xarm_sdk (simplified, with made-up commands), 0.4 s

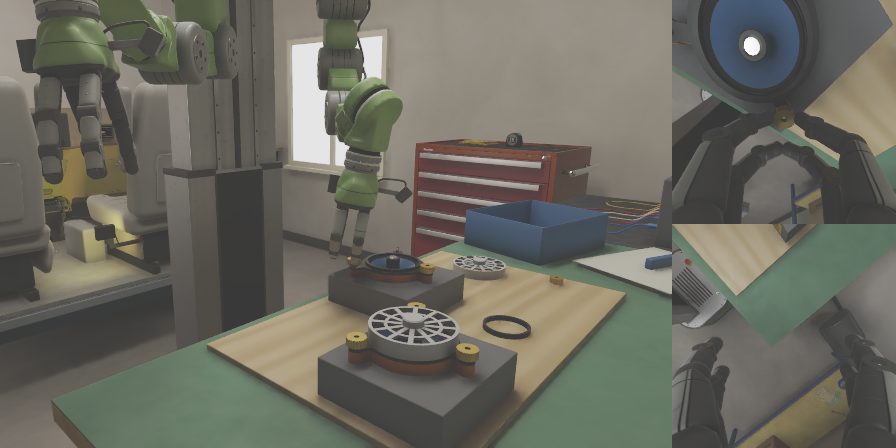R 357 -503 284, 15 2 -99, 78 -61 11, 126, tips 18 -74 147, 18 74 147, -18 74 147, -18 -74 147. L 365 -104 99, -13 -10 -99, 60 -80 0, 18, tips 19 17 147, 18 -17 147, -18 -7 143, -18 5 143. Base. Camera 907 -726 351, -65 72 -23, 74 67 1
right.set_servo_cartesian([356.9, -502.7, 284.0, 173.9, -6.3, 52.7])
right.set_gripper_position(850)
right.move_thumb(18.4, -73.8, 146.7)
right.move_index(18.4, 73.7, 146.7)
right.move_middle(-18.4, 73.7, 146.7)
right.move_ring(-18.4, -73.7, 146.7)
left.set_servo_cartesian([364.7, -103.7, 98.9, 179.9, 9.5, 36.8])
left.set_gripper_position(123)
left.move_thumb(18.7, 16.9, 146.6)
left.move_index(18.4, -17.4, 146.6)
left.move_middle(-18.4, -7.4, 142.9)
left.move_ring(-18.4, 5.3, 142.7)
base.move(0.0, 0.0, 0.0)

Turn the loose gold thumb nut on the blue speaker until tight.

right.set_servo_cartesian([357.0, -503.0, 283.8, 173.9, -6.3, 52.7])
left.set_servo_cartesian([364.2, -104.0, 99.8, 180.2, 10.1, 38.3])
left.set_gripper_position(142)
left.move_thumb(18.7, 18.0, 146.7)
left.move_index(18.4, -18.6, 146.7)
left.move_middle(-18.4, -9.2, 143.2)
left.move_ring(-18.4, 7.2, 143.0)
